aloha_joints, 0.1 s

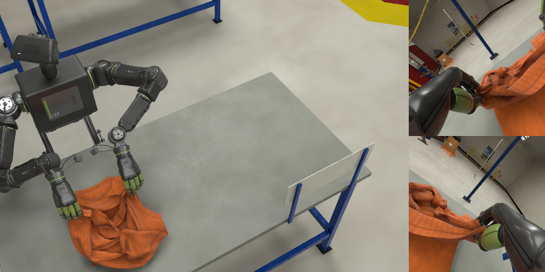R joints 64 28 -46 103 25 -87 46, 609 -136 198, 32 1 -95, 95 0 32, 3, tips 13 43 121, 21 60 125, 3 61 124, -13 57 122, -28 58 109. L joints 114 30 -114 100 -129 54 -97, 611 85 194, 30 -4 -95, -94 11 -31, 2, tips 19 -42 122, 22 -60 126, 3 -58 124, -12 -54 121, -28 -55 109. Torso joints 353. Base. Camera 1637 -140 1721, -56 31 -77, 50 87 -1
[1.981, 0.531, -1.997, 1.739, -2.244, 0.935, -1.700, 0.02, 0.019, -0.042, 0.122, 0.022, -0.060, 0.126, 0.003, -0.058, 0.124, -0.012, -0.054, 0.121, -0.028, -0.055, 0.109, 1.112, 0.493, -0.801, 1.794, 0.444, -1.525, 0.809, 0.03, 0.013, 0.043, 0.121, 0.021, 0.060, 0.125, 0.003, 0.061, 0.124, -0.013, 0.057, 0.122, -0.028, 0.058, 0.109, 0.353, 0.000, 0.000, 0.000]

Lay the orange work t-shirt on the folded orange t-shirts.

[1.965, 0.565, -2.006, 1.843, -2.327, 0.980, -1.616, 0.00, 0.018, -0.058, 0.115, 0.021, -0.047, 0.121, 0.004, -0.053, 0.122, -0.012, -0.054, 0.121, -0.028, -0.055, 0.109, 1.068, 0.533, -0.825, 1.888, 0.431, -1.545, 0.866, 0.00, 0.017, 0.056, 0.116, 0.021, 0.049, 0.121, 0.004, 0.056, 0.122, -0.013, 0.057, 0.122, -0.028, 0.058, 0.109, 0.353, 0.000, 0.000, 0.000]
